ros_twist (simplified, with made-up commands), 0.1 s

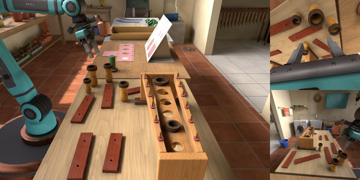R 452 -96 196, 29 -9 -95, 27 96 -1, 67. Camera 581 -1049 506, 7 87 -48, 100 -8 0

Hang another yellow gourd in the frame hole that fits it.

twist: {linear: {x: -0.054, y: 0.047, z: -0.085}, angular: {x: 0.00, y: 0.01, z: 0.13}}
gripper: {position: 0.067}
